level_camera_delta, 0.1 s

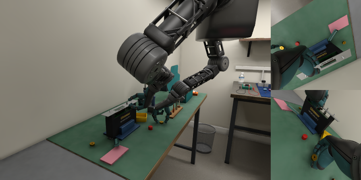R 149 413 885, 1 100 0, -99 1 15, 33, tips 15 23 124, 24 71 125, 7 71 126, -10 40 66. L -25 267 800, -88 23 42, -22 -97 7, 12, tips 15 -33 124, 23 -61 126, 6 -60 125, -10 -40 66. Base. Camera 432, 0 24 97, 100 1 0

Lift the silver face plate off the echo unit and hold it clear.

R500500500500500500501t500499500i500500500r500500500 L509519505502514508501t500500500i500500500m500500500r500500500
